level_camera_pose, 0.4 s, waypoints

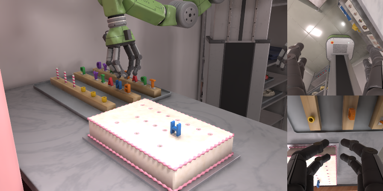R -59 282 938, 16 97 -17, 75 -1 66, 23, tips 18 -20 147, 18 20 147, -18 19 147, -18 -19 147. L 504 255 909, 0 100 0, -100 0 4, 126, tips 18 74 147, 18 -74 147, -18 -74 147, -18 74 147. Base. Camera 414, 0 36 93, 100 1 0
R485571484516597483575499566023t500500500i500500500m500500500r500500500 L626564477500600500400500504126t500500500i500500500m500500500r500500500 B500500500

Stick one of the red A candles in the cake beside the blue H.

R470578518511598487575500566023t500499500
